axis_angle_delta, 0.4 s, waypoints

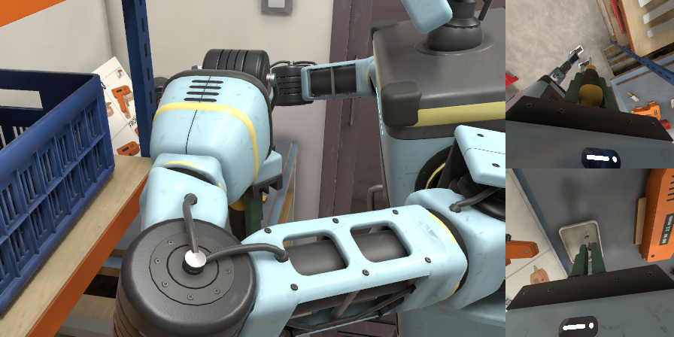R 572 -361 921, -1 0 -100, -100 3 1, 8. L 288 146 1154, -4 1 -100, 72 -70 -3, 29. Base. Camera 185 719 1571, 14 -86 -49, -99 -16 0

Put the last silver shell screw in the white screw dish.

right position: 0.0 0.0 -0.2; gripper: 0.6
left position: 0.0 0.0 0.0; gripper: 0.0
base: 0.0 0.0 0.0
